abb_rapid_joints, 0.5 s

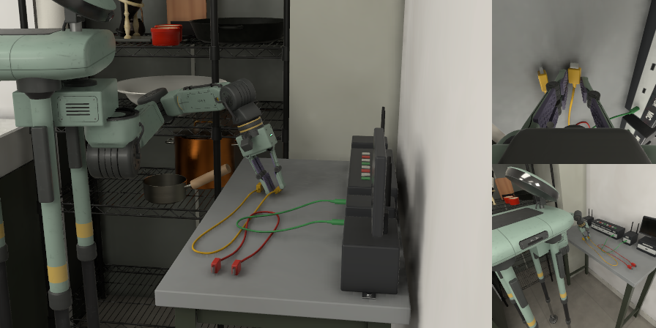R joints -85 96 68 135 -97 -81 -123, 620 56 908, 37 -14 -92, 86 -31 40, 22. Torso joints 584. Base. Camera 538 -1602 1426, 1 96 -27, 100 -1 -1
MoveAbsJ [-84.6,96.0,68.0,134.8,-97.3,-81.2,-123.3], vmax, fine, tool0;
g_MoveTo 22.2;
Set_torso [583.8];
Set_base [0.0,0.0,0.0];

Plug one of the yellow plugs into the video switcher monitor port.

MoveAbsJ [-71.5,104.2,74.7,120.4,-108.5,-93.0,-121.8], vmax, fine, tool0;
g_MoveTo 21.9;
Set_base [-0.1,0.0,0.0];
